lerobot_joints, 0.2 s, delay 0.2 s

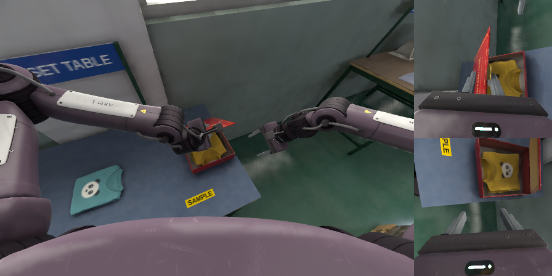R joints 106 72 -121 118 -48 7 18, 455 -216 182, 21 42 -88, 85 36 37, 80. L joints 100 31 -112 124 -46 -47 90, 492 -4 237, 70 -31 -64, -71 -30 -63, 30. Torso joints 814. Base. Head 0 54. Camera 128 -1 695, 58 0 -82, 0 -100 0
{"right_j1.pos": 105.9, "right_j2.pos": 72.2, "right_j3.pos": -120.6, "right_j4.pos": 117.6, "right_j5.pos": -47.8, "right_j6.pos": 6.6, "right_j7.pos": 18.0, "right_grip.pos": 73, "left_j1.pos": 99.8, "left_j2.pos": 30.9, "left_j3.pos": -112.1, "left_j4.pos": 124.1, "left_j5.pos": -45.7, "left_j6.pos": -47.4, "left_j7.pos": 90.0, "left_grip.pos": 27, "t1.pos": 814.0, "forward.pos": 0.0, "left.pos": 0.0, "turn_left.pos": 0.0, "pan.pos": 0.1, "tilt.pos": 54.4}

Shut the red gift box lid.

{"right_j1.pos": 105.8, "right_j2.pos": 72.1, "right_j3.pos": -120.6, "right_j4.pos": 117.5, "right_j5.pos": -47.7, "right_j6.pos": 6.6, "right_j7.pos": 18.0, "right_grip.pos": 73, "left_j1.pos": 91.0, "left_j2.pos": 21.3, "left_j3.pos": -113.5, "left_j4.pos": 121.5, "left_j5.pos": -53.5, "left_j6.pos": -61.0, "left_j7.pos": 97.9, "left_grip.pos": 27, "t1.pos": 814.5, "forward.pos": -0.1, "left.pos": 0.1, "turn_left.pos": 0.0, "pan.pos": 0.1, "tilt.pos": 54.4}
